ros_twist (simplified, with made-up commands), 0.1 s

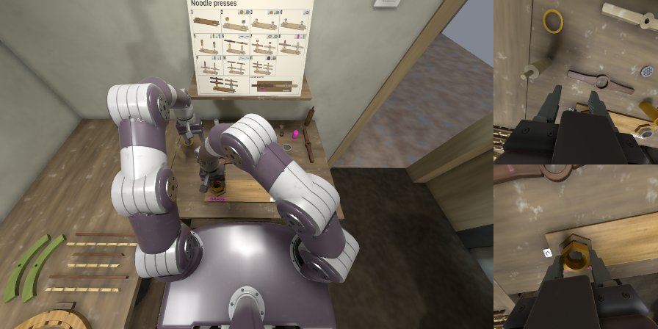R 350 135 64, 0 0 -100, -1 -100 0, 51. L 521 234 152, 0 0 -100, 10 -99 0, 54. Base. Head 0 57. Camera 13 2 742, 54 0 -84, 0 -100 0

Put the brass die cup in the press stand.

right_twist: {linear: {x: 0.002, y: 0.000, z: -0.046}, angular: {x: 0.00, y: 0.00, z: 0.00}}
right_gripper: {position: 0.041}
left_twist: {linear: {x: 0.000, y: 0.000, z: 0.000}, angular: {x: 0.00, y: 0.00, z: 0.00}}
left_gripper: {position: 0.054}
cmd_vel: {linear: {x: 0.000, y: 0.000}, angular: {z: 0.00}}
head: {pan: 0.00, tilt: 0.00}
